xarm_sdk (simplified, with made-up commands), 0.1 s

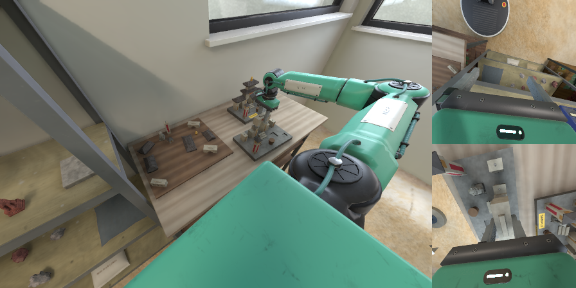R 423 -660 989, 0 0 -100, 99 -14 0, 33. L 316 278 1222, 0 0 -100, 0 100 0, 110. Base. Head -41 48. Camera 113 -53 1478, 50 -44 -75, -66 -75 0
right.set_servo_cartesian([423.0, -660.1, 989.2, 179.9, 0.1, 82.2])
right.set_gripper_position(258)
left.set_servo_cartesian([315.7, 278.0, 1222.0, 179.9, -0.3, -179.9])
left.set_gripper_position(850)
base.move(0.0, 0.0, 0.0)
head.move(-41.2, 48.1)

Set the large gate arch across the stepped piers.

right.set_servo_cartesian([423.0, -658.9, 985.7, 179.9, 0.1, 82.2])
right.set_gripper_position(2)
left.set_servo_cartesian([315.8, 278.0, 1222.0, 179.9, -0.3, -179.9])
